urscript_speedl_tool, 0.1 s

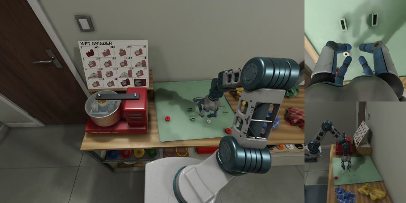R 354 719 466, 4 100 1, 75 -3 67, 38, tips 0 -28 158, 28 0 158, 0 29 157, -29 0 157. Base. Camera 776, 0 79 62, 100 0 0

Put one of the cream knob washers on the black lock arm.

speedl(in_tool([-0.127, -0.005, -0.001, 0.07, 0.06, 0.26]), a=5)
rq_move(195)
set_thumb([0.000, 0.000, 0.000])
set_index([0.000, 0.000, 0.000])
set_middle([0.000, 0.000, 0.000])
set_ring([0.000, 0.000, 0.000])
set_base([0.000, 0.000, 0.00])
